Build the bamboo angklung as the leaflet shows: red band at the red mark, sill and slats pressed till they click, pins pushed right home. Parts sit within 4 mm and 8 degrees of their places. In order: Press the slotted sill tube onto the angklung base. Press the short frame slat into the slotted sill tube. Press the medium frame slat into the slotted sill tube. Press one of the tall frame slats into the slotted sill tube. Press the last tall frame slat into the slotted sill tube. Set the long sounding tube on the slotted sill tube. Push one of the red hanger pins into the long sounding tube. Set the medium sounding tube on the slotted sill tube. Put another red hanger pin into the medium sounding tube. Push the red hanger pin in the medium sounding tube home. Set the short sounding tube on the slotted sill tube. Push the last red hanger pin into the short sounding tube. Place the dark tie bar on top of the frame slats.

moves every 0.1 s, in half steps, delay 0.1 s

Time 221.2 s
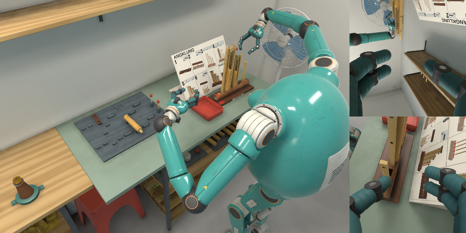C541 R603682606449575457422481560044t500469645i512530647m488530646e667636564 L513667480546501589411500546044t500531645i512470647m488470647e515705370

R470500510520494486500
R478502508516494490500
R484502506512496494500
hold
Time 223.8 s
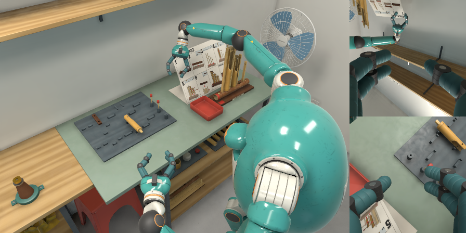C541 R498682539479586452402481508044t500469645i512530647m488530646e576632530 L483667386500501600400500500044t500531645i512470647m488470647e535705292

R500502504500500500500 B498513519
B498508512
hold
hold
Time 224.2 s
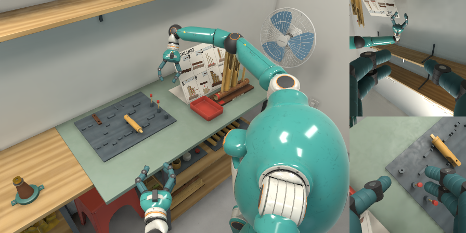C541 R489682528482586452402481503044t500469645i512530647m488530646e566632523 L483667375495500600400500495044t500531645i512470647m488470647e541705283

L500500504
hold
hold
hold
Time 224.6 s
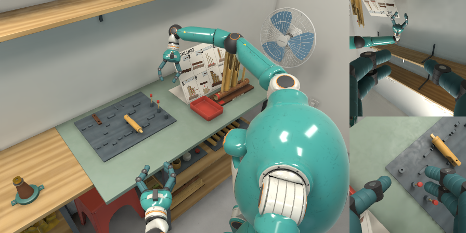C541 R489682529482586452402481503044t500469645i512530647m488530646e566632523 L483667376495501600400500495044t500531645i512470647m488470647e541705283

hold
hold
R494502500506498500500t500504500i500496500m500496500
R486506498512496500500t500511500i500489500m500489500
R480512496518496498500t500504500i500497500m500497500
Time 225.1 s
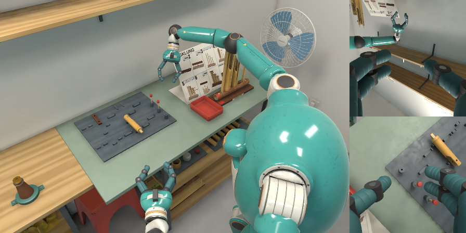C541 R489682529482586453402481502043t500470645i512530647m488530646e566631522 L483667376495501600400500495044t500531645i512470647m488470647e541705283

R476520496524496498500i500498500m500498500
R472532496530494498500t500501500i500499500m500499500
R470542498532492496500t500508498i500493498m500494499
R468552498532494494500t500503500i500496500m500497500
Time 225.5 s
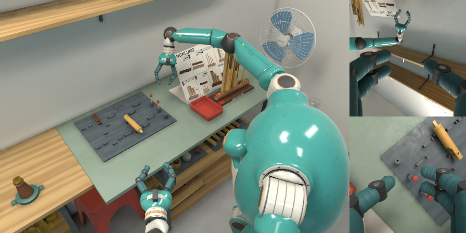C541 R484687529485593468402482495033t500475645i512525647m488525646e562630520 L483667376495501600400500495044t500531645i512470647m488470647e541705283

R468558502532494494500t500500501i500499500m500499500
R470556502528494494500t500505499i500496499m500496499
R474552504524496494500t500501500i500498500m500498500
R480542504518498494500t500505498i500496499m500497499
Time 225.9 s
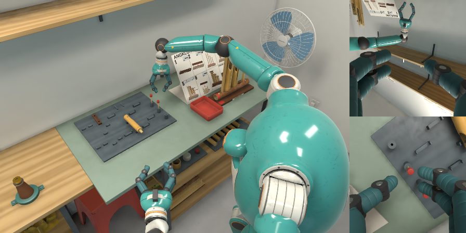C541 R477699529491599489402489486025t500479645i512521646m488521646e554632515 L483667376495501600400500495044t500531645i512470647m488470647e541705283

R486532504512498496500t500499501i500500501m500500501
R492516502506500498500t500504499i500498499m500498499
Rt500509497i500494498m500493498
R500500500t500498501i500501501m500500501
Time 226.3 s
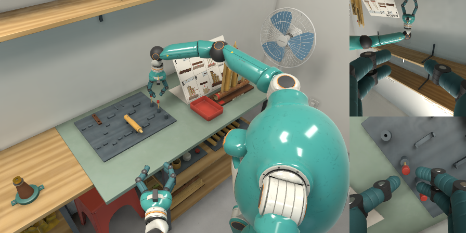C541 R474706530494600499401494484020t500482645i512518646m488519646e548635511 L483667376495501600400500495044t500531645i512470647m488470647e541705283

hold
R500502500i500504502m500504502
R502512502
R506522504502498498500
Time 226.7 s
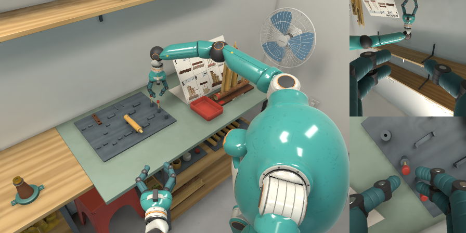C541 R474706530494600499401494484021t500480645i512518647m488518647e548636511 L483667376495501600400500495044t500531645i512470647m488470647e541705283

R508526504
R506528504
R502528504
R498528500
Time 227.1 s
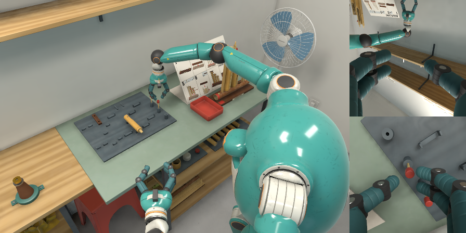C541 R475711531495600500402495483022t500480645i512519647m488519647e549638512 L483667376495501600400500495044t500531645i512470647m488470647e541705283

R498526500
R500524500
R500514500
hold
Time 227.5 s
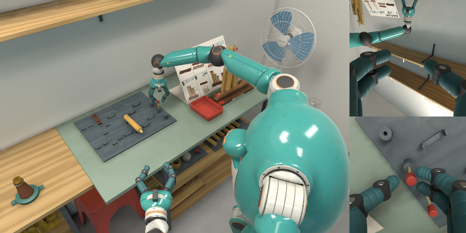C541 R475718531495600500402495483022t500480645i512519647m488519647e548641511 L483667376495501600400500495044t500531645i512470647m488470647e541705283

hold
Rt500504500i500495500m500495500
Rt500505500
Rt500505500i500494500m500494500
Rt500505500i500494500m500494500
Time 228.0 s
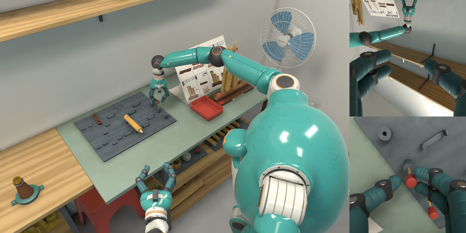C541 R475718531495600500402495483015t500483645i512515647m488515647e548641511 L483667376495501600400500495044t500531645i512470647m488470647e541705283

Rt500505500i500494500m500494500
Rt500505500i500494500m500494500
Rt500501500i500494500m500499500
Rt500502499i500498499m500497499
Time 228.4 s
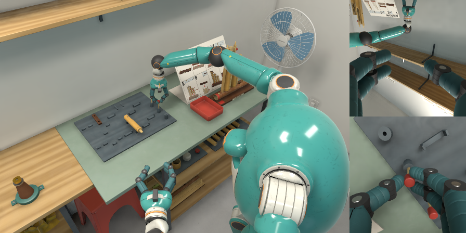C541 R475718531495600500402495483006t500487646i512510647m488511648e548641511 L483667376495501600400500495044t500531645i512470647m488470647e541705283

Rt500506498i500496498m500495498
Rt500506498i500498498
Rt500504498m500497498
hold
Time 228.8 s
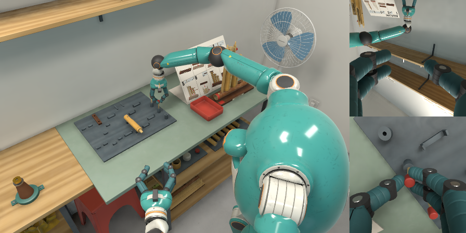C541 R475718531495600500402495483004t500488646i512509647m488510647e548641511 L483667376495501600400500495044t500531645i512470647m488470647e541705283

hold
hold
hold
R500488500
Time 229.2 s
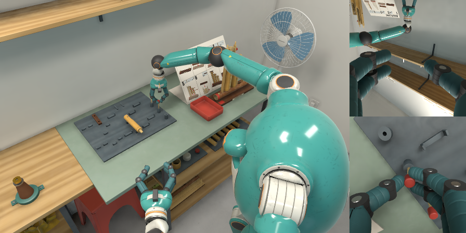C541 R475718531495600500402495483005t500488645i512509647m488510647e548641511 L483667376495501600400500495044t500531645i512470647m488470647e541705283

R500476500
R500468500
R500470500
R500470500
